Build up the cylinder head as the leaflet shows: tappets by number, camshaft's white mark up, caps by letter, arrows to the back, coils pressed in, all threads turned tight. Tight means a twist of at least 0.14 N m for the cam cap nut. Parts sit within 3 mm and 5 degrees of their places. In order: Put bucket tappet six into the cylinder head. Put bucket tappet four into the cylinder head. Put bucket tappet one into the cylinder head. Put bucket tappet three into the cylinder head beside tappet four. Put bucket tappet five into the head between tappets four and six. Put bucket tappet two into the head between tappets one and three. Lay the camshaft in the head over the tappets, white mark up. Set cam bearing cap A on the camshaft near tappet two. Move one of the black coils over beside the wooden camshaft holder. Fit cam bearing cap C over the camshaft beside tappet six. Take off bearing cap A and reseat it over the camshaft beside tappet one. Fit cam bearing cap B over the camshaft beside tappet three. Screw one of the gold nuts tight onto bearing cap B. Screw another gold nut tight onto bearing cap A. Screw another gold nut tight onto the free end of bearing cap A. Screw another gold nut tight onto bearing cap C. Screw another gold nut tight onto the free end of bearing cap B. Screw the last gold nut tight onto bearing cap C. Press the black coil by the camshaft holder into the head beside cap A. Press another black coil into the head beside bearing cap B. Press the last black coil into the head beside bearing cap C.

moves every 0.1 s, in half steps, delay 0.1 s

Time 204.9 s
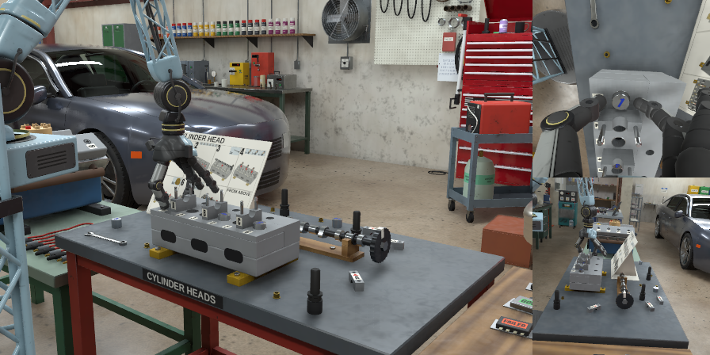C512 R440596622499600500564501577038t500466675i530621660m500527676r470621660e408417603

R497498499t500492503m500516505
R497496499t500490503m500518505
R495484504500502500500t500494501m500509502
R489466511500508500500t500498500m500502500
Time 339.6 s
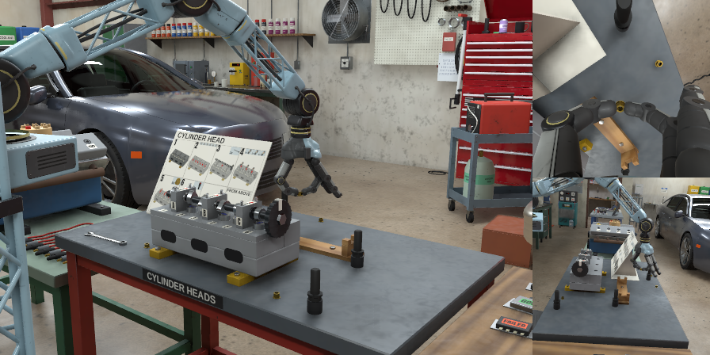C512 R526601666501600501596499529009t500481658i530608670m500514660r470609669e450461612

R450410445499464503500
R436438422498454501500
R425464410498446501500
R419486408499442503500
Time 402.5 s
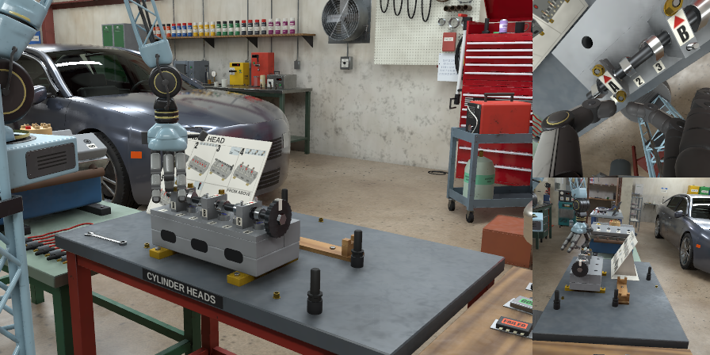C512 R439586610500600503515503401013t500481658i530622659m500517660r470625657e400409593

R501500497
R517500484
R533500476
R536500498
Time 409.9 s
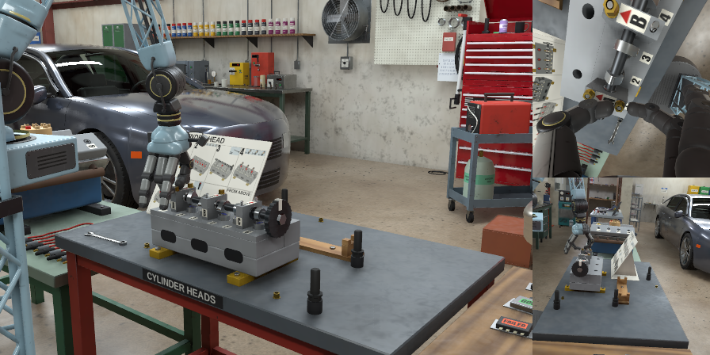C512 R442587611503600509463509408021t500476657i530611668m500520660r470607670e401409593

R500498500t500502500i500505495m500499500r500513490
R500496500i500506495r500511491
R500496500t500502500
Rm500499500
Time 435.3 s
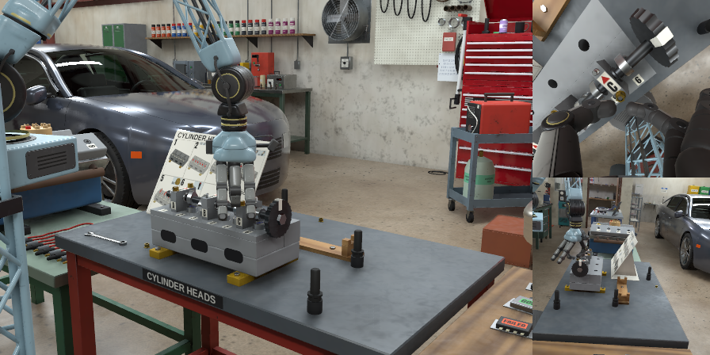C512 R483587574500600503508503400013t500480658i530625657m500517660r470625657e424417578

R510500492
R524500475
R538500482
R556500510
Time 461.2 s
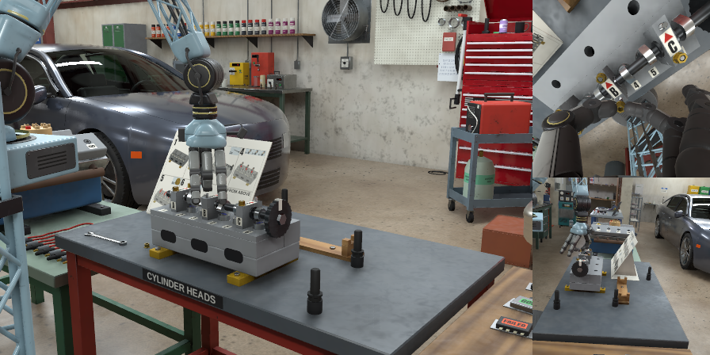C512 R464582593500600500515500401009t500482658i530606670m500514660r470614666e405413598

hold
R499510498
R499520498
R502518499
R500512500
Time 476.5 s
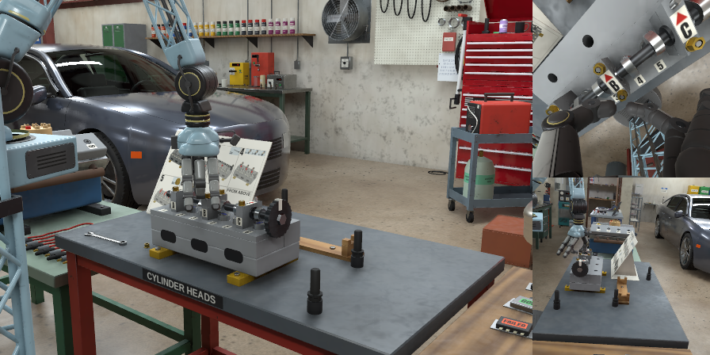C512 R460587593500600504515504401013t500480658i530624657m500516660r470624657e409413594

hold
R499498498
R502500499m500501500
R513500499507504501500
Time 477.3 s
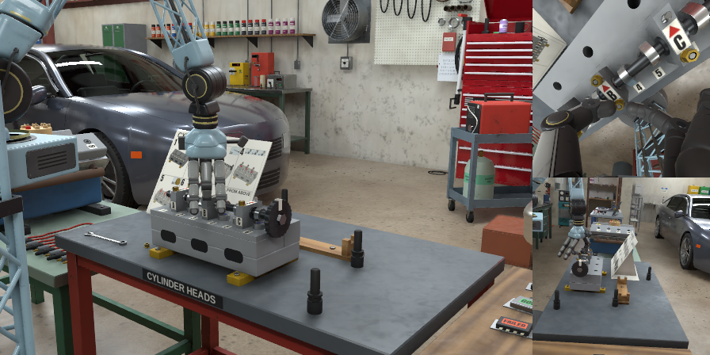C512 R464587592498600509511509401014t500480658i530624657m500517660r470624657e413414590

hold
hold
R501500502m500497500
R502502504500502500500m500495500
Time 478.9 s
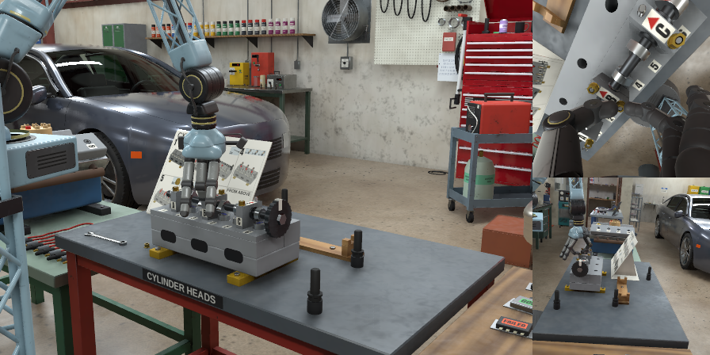C512 R465587593502600509485509402007t500483657i530609669m500514660r470606671e412414592

R496504502501532502500i500492505m500463469r500503498
R496506502500530500500i500492505
R494506502500528500500
R496506502501520502500
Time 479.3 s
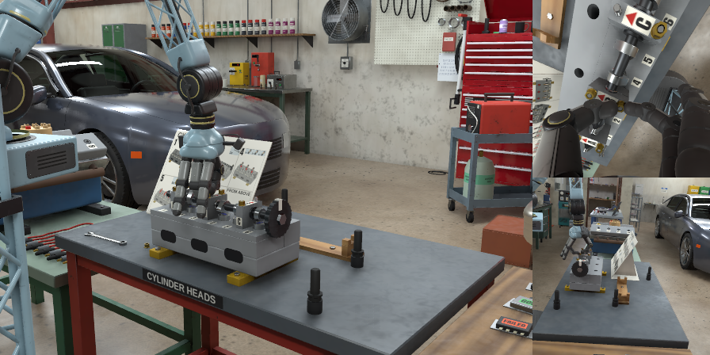C512 R465587593504600508465509407008t500483657i530600674m500514660r470605672e410414595

hold
hold
Rt500518489i500500499m500470478r500502499
Rt500506497i500501500m500488494r500501500
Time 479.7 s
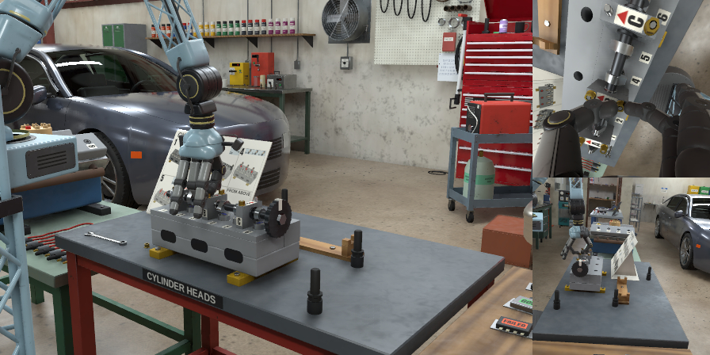C512 R465587593504600509459509409008t500483657i530598676m500514660r470605672e410414596

R497504503t500499500i500501500m500499500
Rm500501500
Rt500499500
Rt500498501i500499500
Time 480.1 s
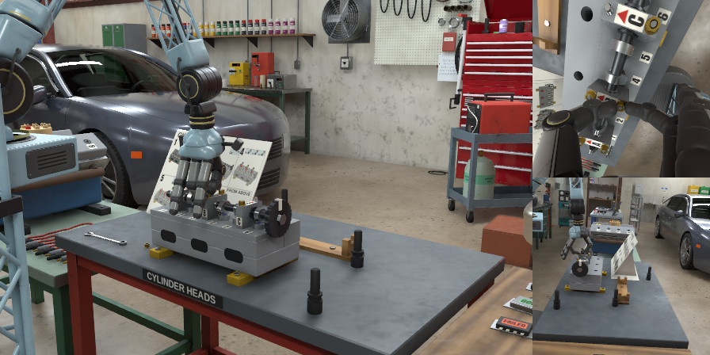C512 R465587593504600509459509409010t500482657i530599675m500516660r470605672e410414596

Rt500496500m500502500
Rt500494500i500508495m500506500r500507495
Rt500494501i500518489m500506500
Rt500498501i500520487m500506501r500513490
Rt500501501i500516488r500511492
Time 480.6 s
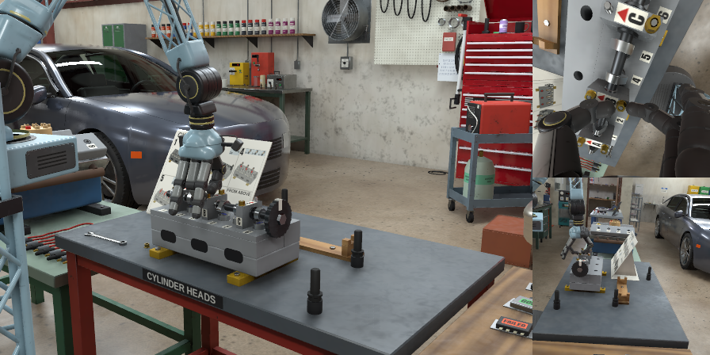C512 R464587593503600509459509409017t500478657i530602673m500518659r470607671e410415596

R499498498i500510492m500504501
R499496498i500505496m500499500r500513489
R500496500i500505496r500509492
Ri500504496r500505496
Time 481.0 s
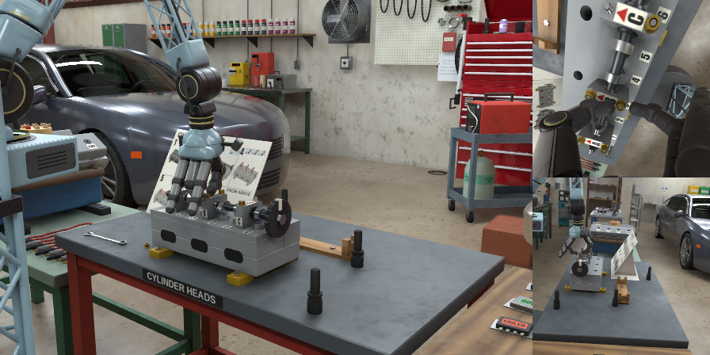C512 R464587593503600509459509409022t500477658i530619662m500523660r470616664e410414596

Rr500505496
Ri500503497m500499500
Ri500505496
hold
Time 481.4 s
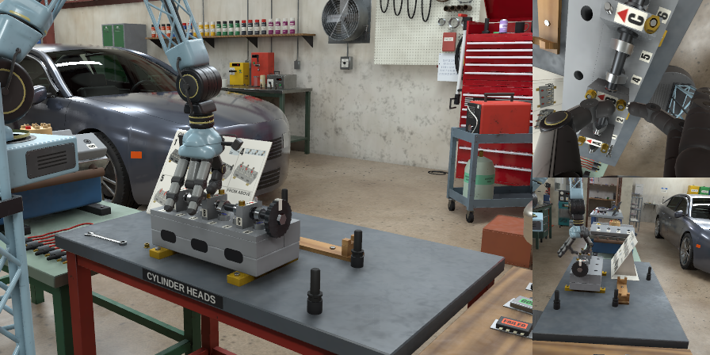C512 R464587593503600509459509409019t500478658i530621661m500521660r470623659e410414596

Ri500503497
hold
hold
R498500501
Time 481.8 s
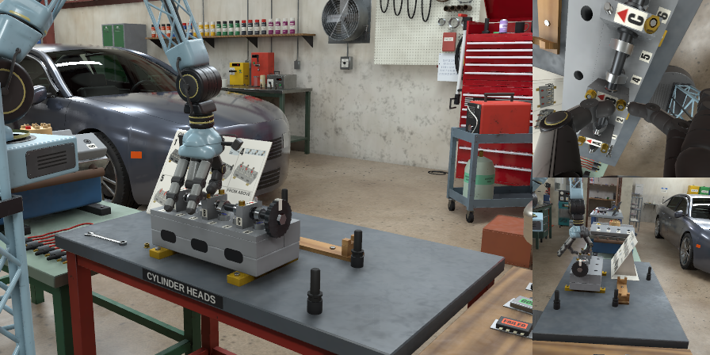C512 R464587593503600509459509409019t500478658i530624657m500520660r470623659e410414596

hold
hold
hold
R495480504499490498500t500498500m500502500
R488462507498478496500
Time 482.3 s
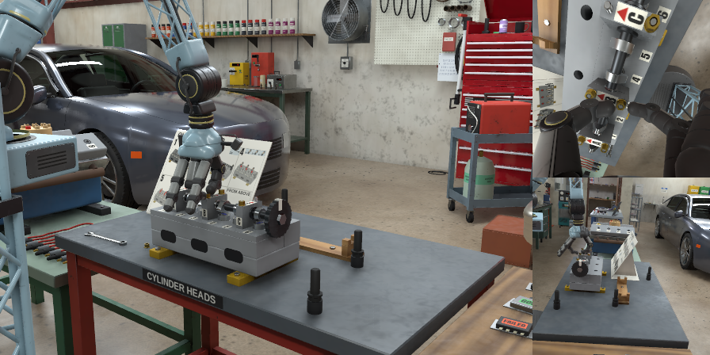C512 R464587593503600509459509409019t500478658i530625657m500520660r470623659e410414596

R476464514498458494500t500498500m500502500
R469482524494438491500
R464490528493428492500
R462490528491424493500
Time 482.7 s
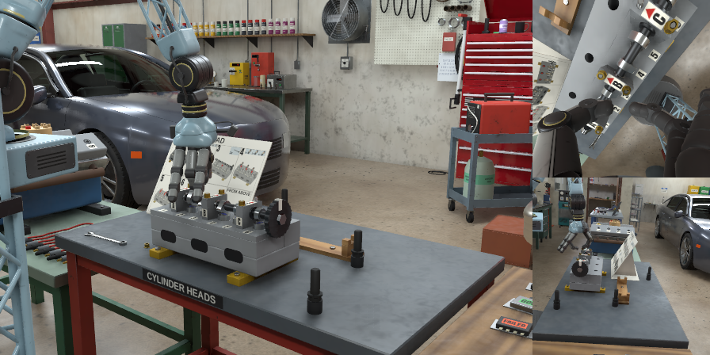C512 R460580596505600508488508401023t500476658i530625657m500522660r470623659e401409592

R459492527491424493500
R461494527491426493500
R461494527491426495500
R461496527491426495500
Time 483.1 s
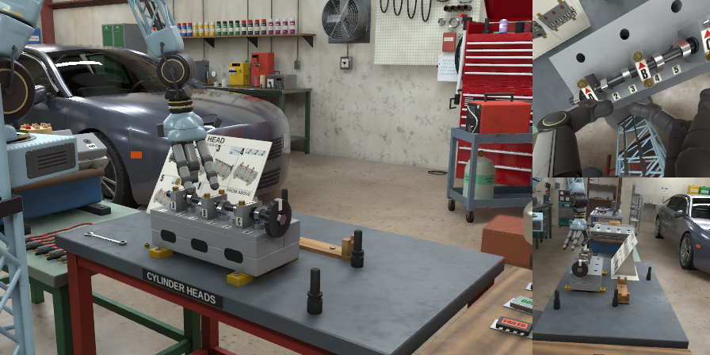C512 R451579602507600504544501410023t500476658i530625657m500522660r470623659e394406591

R461498527491426495500
R461498527491426495500
R461500527490426496500
R461500527490428497500
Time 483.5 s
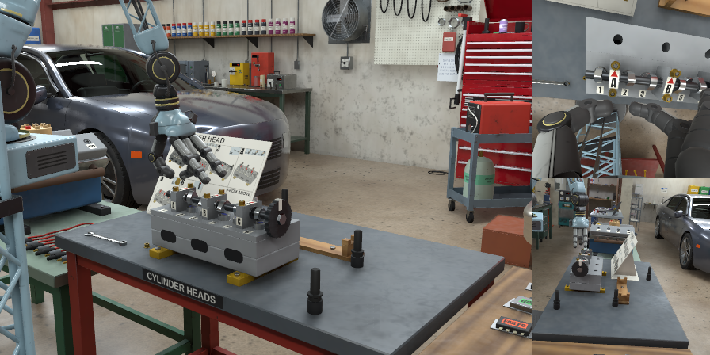C512 R443578608510600502586493449023t500476658i530625657m500522660r470623659e389404590

R462500528488428498500
R463500526488426498500
R461500527488426498500
R461500527488426498500
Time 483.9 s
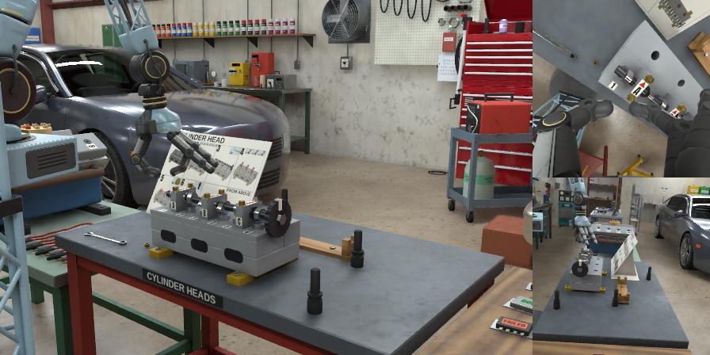C512 R435578614511599499599489503023t500476658i530625657m500522660r470623659e384403591

R461504527487426499500
R461512527487428499500
R462538528487430501500
R466564527487434501500
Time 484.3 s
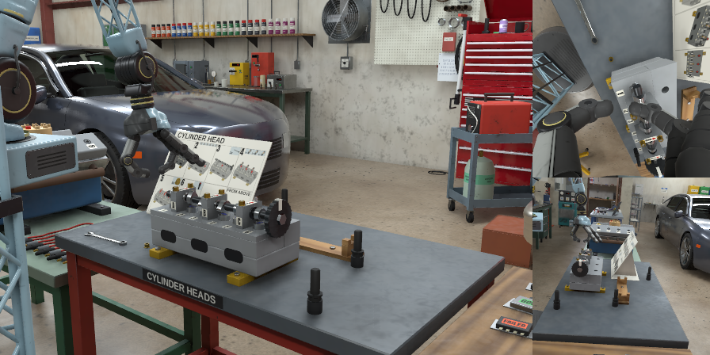C512 R427579619513599497586490551023t500476658i530625657m500522660r470623659e380404595

R476584521492452501500
R484590513496470500500
R491592504498482501500
R493592503498486501500
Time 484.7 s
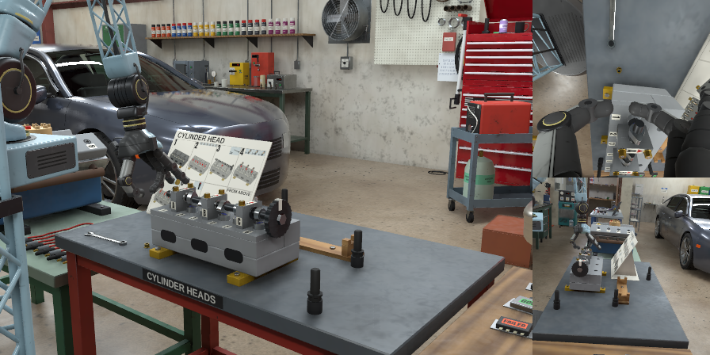C512 R421596624515599495555496584023t500476658i530625657m500522660r470623659e384415615

R495590504498490501500
R495576504500492500500
R496560502500494500500
R497538499
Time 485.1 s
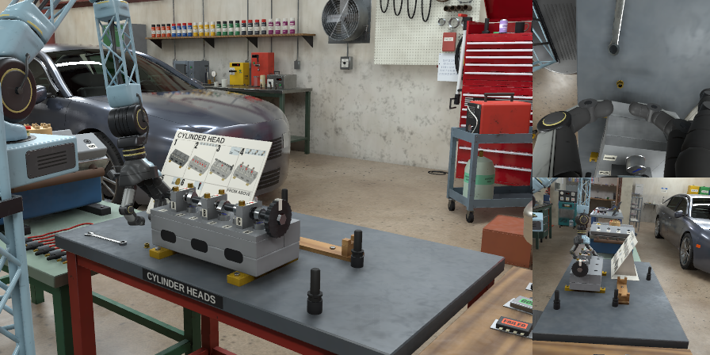C512 R419615625515599494547498588023t500476658i530625657m500522660r470623659e389432635

R500520500
R500510500
R500506500
R500504500
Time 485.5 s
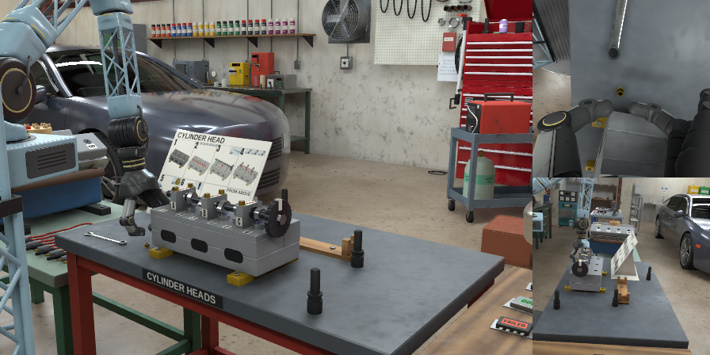C512 R419621625515599494546498589023t500476658i530625657m500522660r470623659e390438641

R500502500
hold
hold
R502522499500504500500
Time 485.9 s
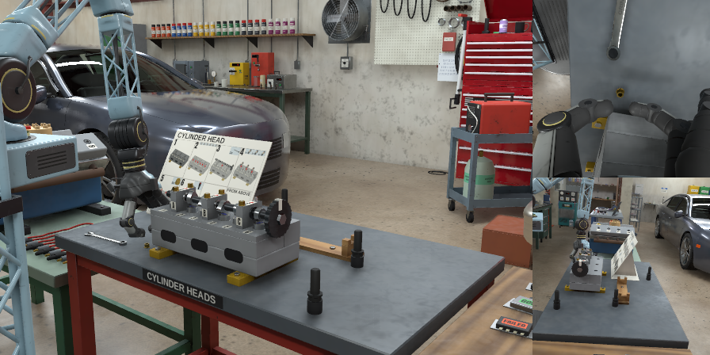C512 R419621625515599494546498589023t500476658i530625657m500522660r470623659e390439641

R502544499500508500500
R503546501500508500500
R500532500
R499518498502502499500
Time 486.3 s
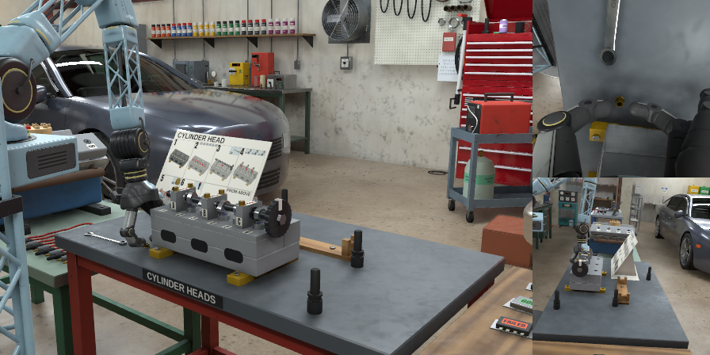C512 R420628625515599493550498587023t500476658i530625657m500522660r470623659e393446646

R500512500
R500508500
Rt500499501
hold
Rt500498502m500501501
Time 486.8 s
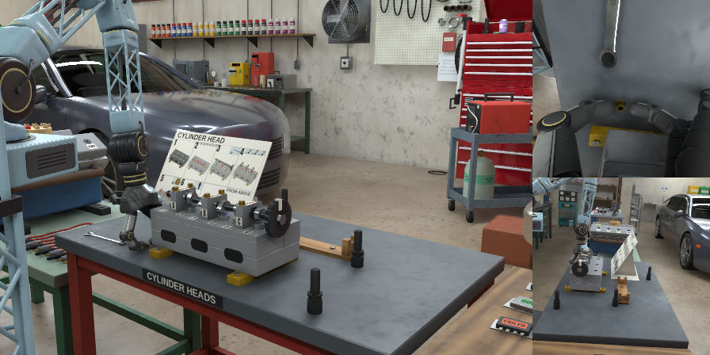C512 R419631625515599494551498586022t500476657i530625657m500522659r470623659e393449648

Rt500500502m500499501
Rt500504502m500496501
Rt500504501
Rm500496501
Rt500503501m500496501
Rm500496501
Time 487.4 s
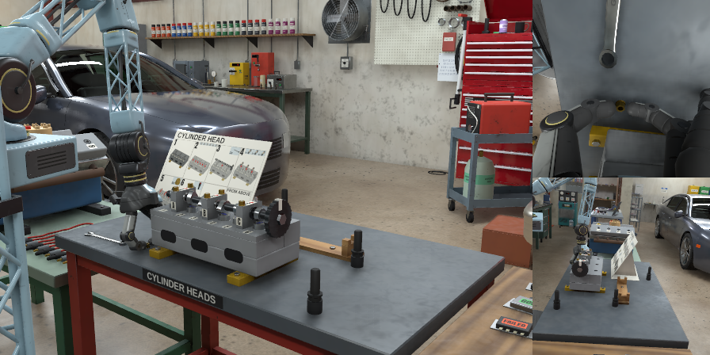C512 R419631625514599494551498586015t500480657i530625657m500518659r470623659e394449648

Rt500502501m500496501
Rt500498501m500500501
Rt500499500i500496503m500498499r500499500
R502506499i500493506r500496503
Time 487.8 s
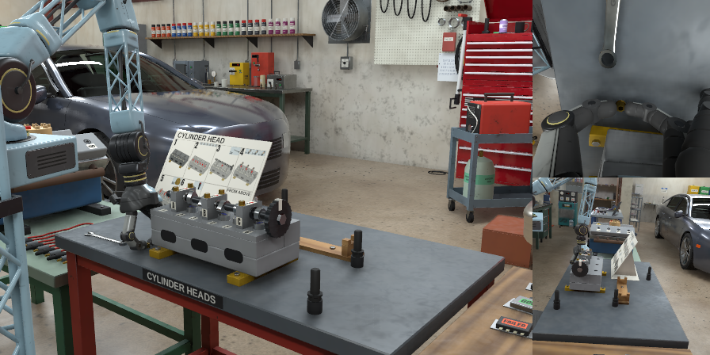C512 R419631625515599494551498586011t500481657i530625657m500515660r470623659e394449648

R502504499t500501500i500492506m500497499r500495504
R502498499i500492506r500497502
R502492499i500492506r500499500
R499486498t500502500i500492506r500501499
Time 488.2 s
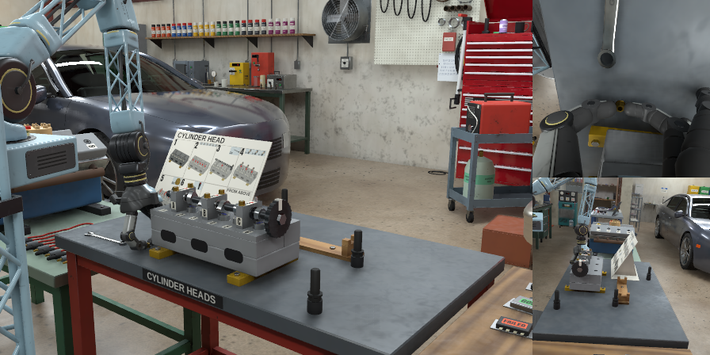C512 R419631625515599495551497586010t500480656i530621660m500514659r470615666e394449648

R499478498i500493505r500503498
R502460499i500493505
R503440497i500494504m500498500
R505422496500502500500i500497502r500503497
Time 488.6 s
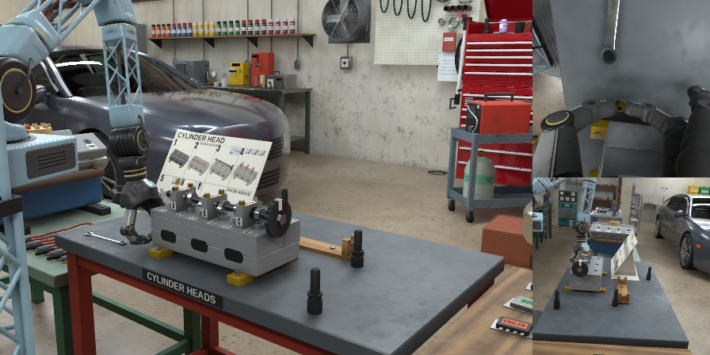C512 R420625625515599494551497586010t500481657i530611667m500514659r470612667e392443644

R507412495i500500501r500502498
R509406494498504501500t500502500i500502499r500503498
R509406494
R511408495500504500500i500502499m500497499
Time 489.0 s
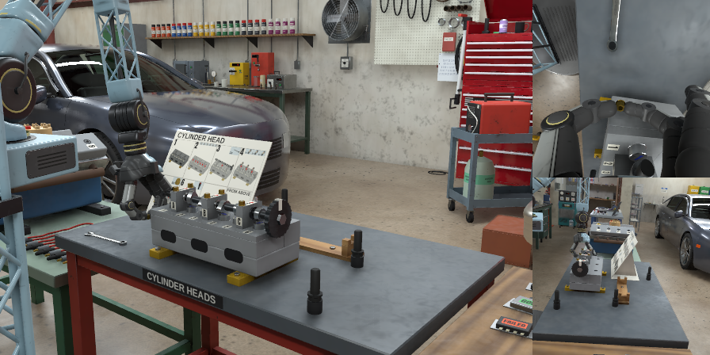C512 R421607624515599494552497585010t500481657i530610669m500514660r470611668e388424627

R520408490500506500500t500502499i500500499
R530408484498510501500t500503499i500499500m500496498r500501499
R552418473499518503500i500500499
R573432462501526502500i500497502r500499500
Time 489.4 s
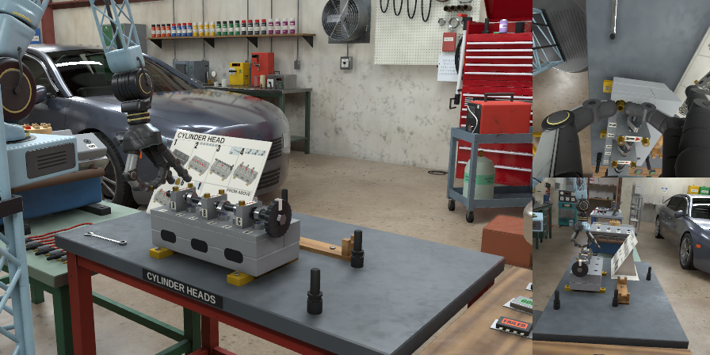C512 R425587622514599494556497583009t500481658i530609669m500514660r470614666e384408604

R592456454501532502500m500496498r500501499
R601478451498534501500
R605494449498536501500t500502499i500498501
R606498446500536500500i500501500m500497499r500505496
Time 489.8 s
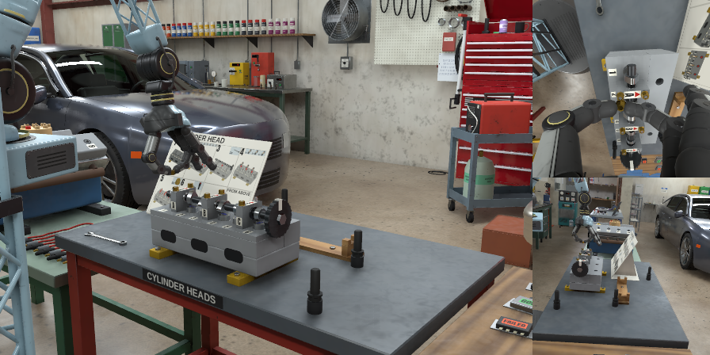C512 R440576614511599492571497571009t500482658i530607670m500514660r470610669e390404590

R605500445500536500500i500502499r500506496
R606502446499536498500
R604506447499536498500i500501499r500506495
R604508447497536499500i500502499
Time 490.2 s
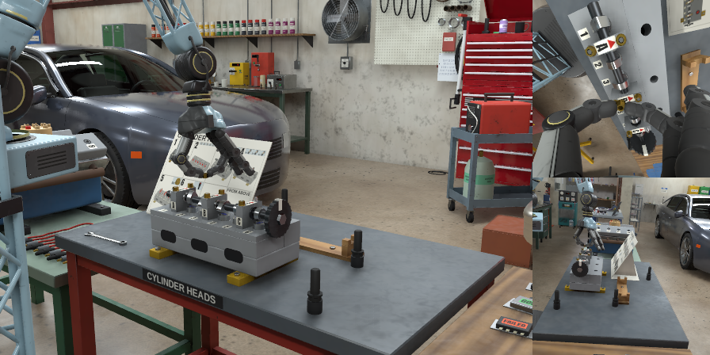C512 R466576600507599489589498546009t500482658i530608670m500514660r470612668e403408589

R601510446497534499500m500496498
R594514451498532496500i500499500r500504497e562534499
R577512460498526496500i500499500r500504497
R557508470499520498500i500499500
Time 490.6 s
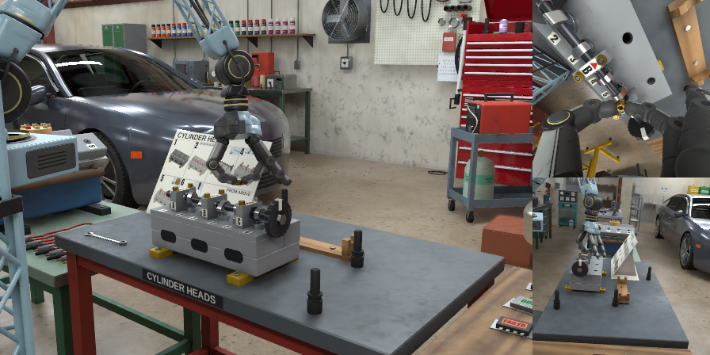C512 R487579589504599486598499521009t500482658i530610669m500514660r470611668e417416589

R531508485499510498500i500498501r500503498
R510512494499504498500i500499501r500504497
R500510500i500501500
R498508501i500502499
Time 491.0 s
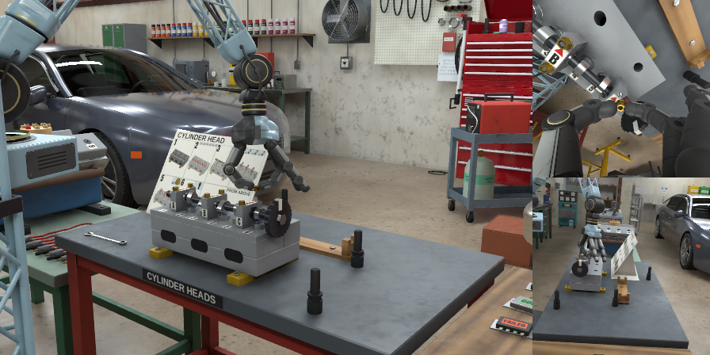C512 R495581585503599485599498512009t500482658i530607670m500514660r470613667e423420590

R500506500r500503498
R500504500
hold
hold
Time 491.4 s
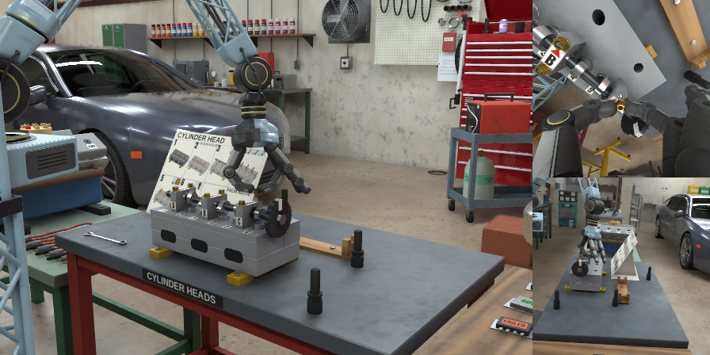C512 R496582585504599485599498511009t500482658i530609669m500514660r470615665e424420590

hold
R497510499
R497518499
R498518501
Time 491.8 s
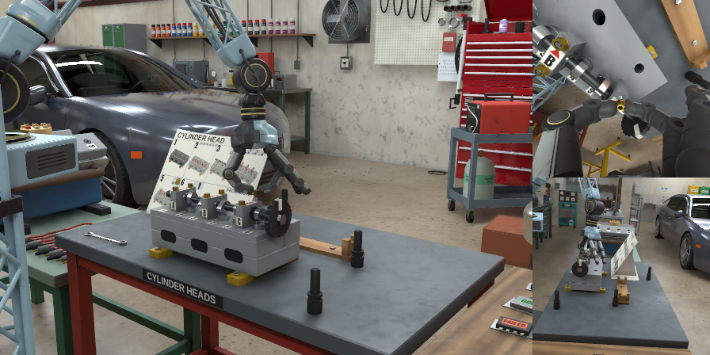C512 R495584585504599485599498512009t500482658i530609669m500514660r470616664e424421591

R500510500
R500508500
R500508500
hold
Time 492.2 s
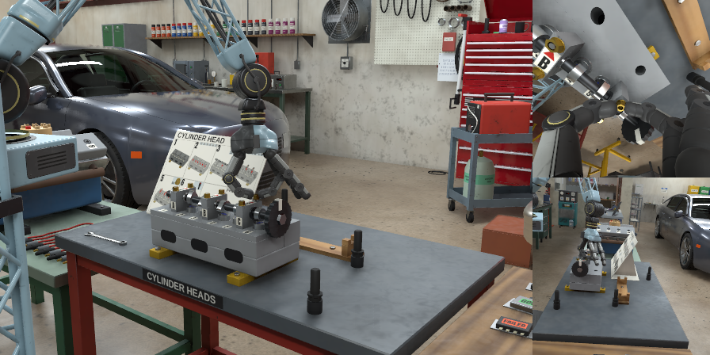C512 R495586585504599485599498512009t500482657i530609669m500514660r470616664e426422591

hold
hold
R505500522516500508500t500501500m500498500e517502472
R506496536529500514500t500499500m500499500e527500450
R490494506523500510500m500501500e514492449
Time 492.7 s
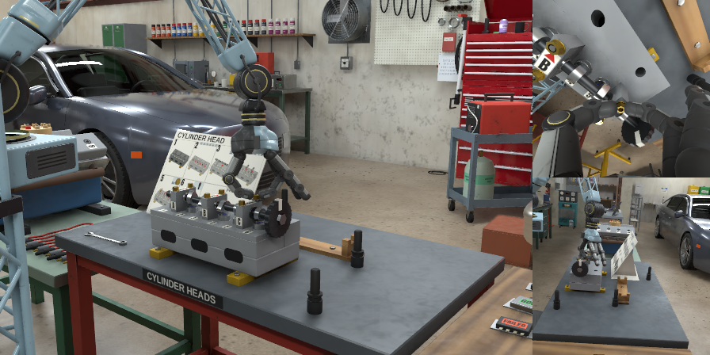C512 R495586587502599489599500511009t500482657i530609669m500514660r470616664e427423589

R469496467510500504500t500499500i500502499m500504500r500501499
R486498450i500508494m500504500r500505496
R520502449i500508494
R539504489m500493497
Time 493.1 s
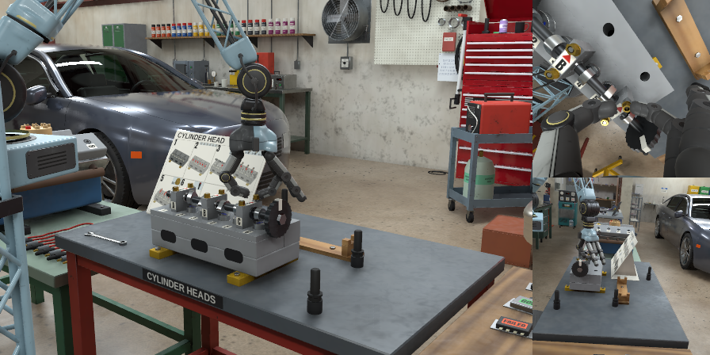C512 R493585584497600500599503512019t500481657i530612667m500523663r470617663e429420581

R534500536i500505496r500502498
R499498556i500505496m500499500r500503497
R468500560i500505496
R456502540r500504496
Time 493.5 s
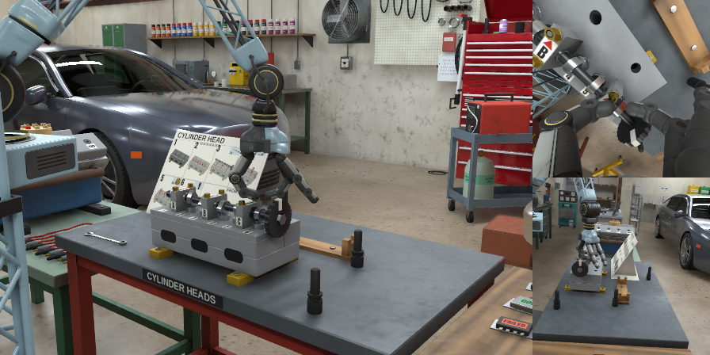C512 R498586582496600500599504512017t500477659i530619661m500517660r470620661e432423581

R464502480r500505496
R500498442i500502499
R533500443m500498499
R541502475
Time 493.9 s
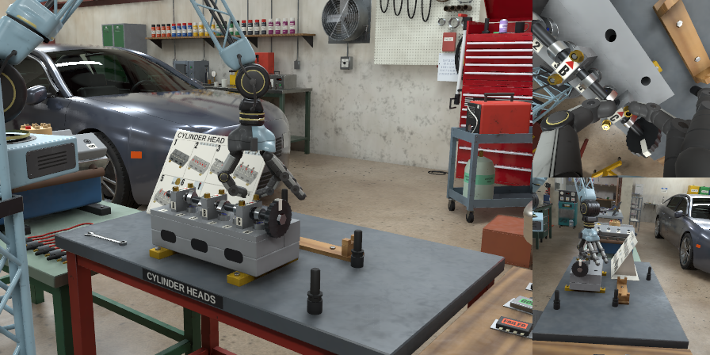C512 R492586588497600500599503513018t500480658i530622659m500522662r470620661e428420581

R535498529
R499500556i500502498
R470502560r500502498
R457502539t500504499
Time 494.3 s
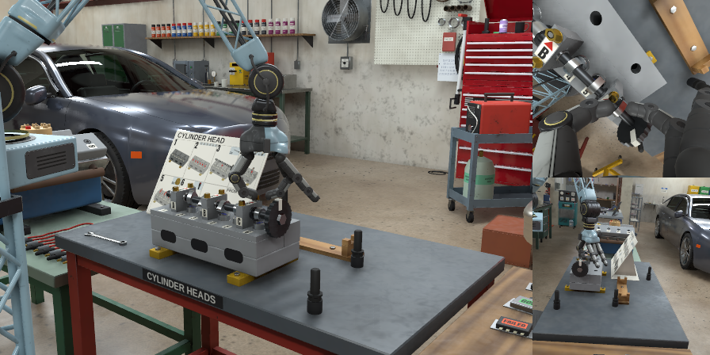C512 R498586582496600500599504512017t500477659i530622659m500518660r470623659e432423581

R463502478i500503497
R498498442t500501500r500503497
R532500442
R540502477i500504496m500493497
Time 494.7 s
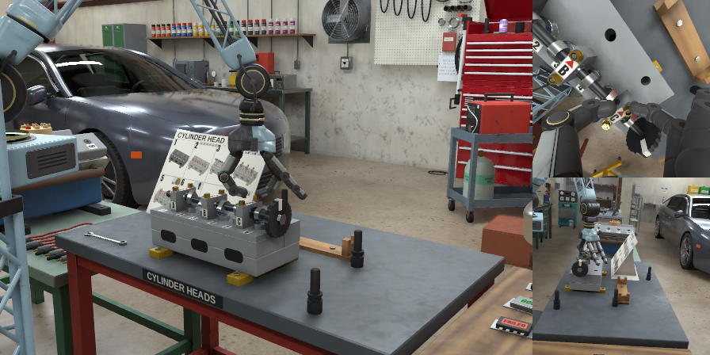C512 R492585586498600500599502513020t500480658i530622659m500523662r470622660e428420582

R535500529m500497499r500504496
R499500556m500499500
R470502560
R457504537
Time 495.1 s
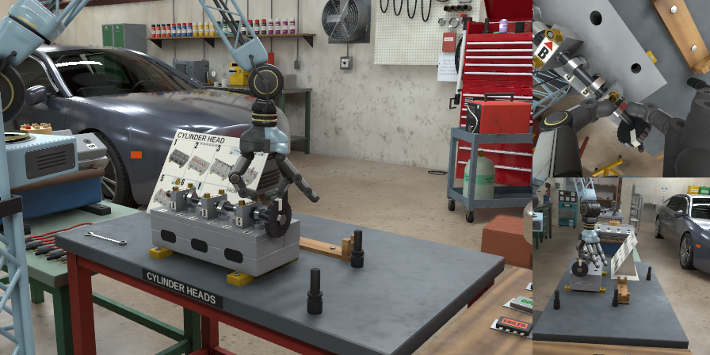C512 R498586582496600499599504512017t500477659i530622659m500517660r470622659e432423581

R463502478
R499498444
R532500442
R540502477m500493497
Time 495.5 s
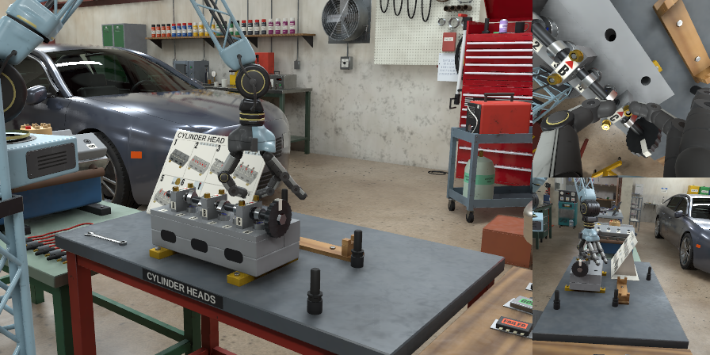C512 R492586586498600500599502513020t500480658i530622659m500523663r470622659e428421581

R535498529
R499500556m500499500
R470502560
R459502536t500505498m500501500
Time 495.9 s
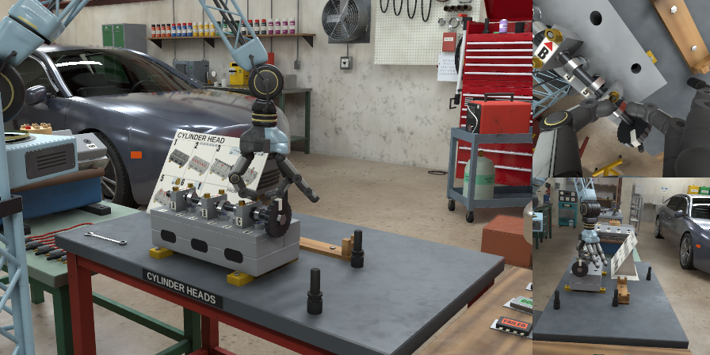C512 R498586583496600500599504512017t500476659i530622659m500517660r470622659e432423581

R462502476
R498498442t500501499
R532500442
R542502476m500493498
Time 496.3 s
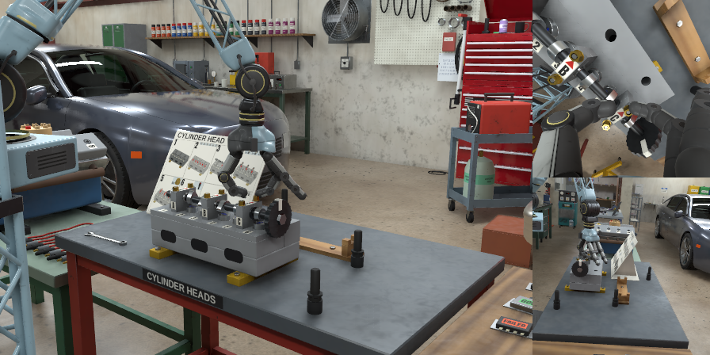C512 R491586588497600500599503513018t500480658i530622659m500522662r470622660e428420581

R535500529
R499500556m500499500
R469502558
R454504540
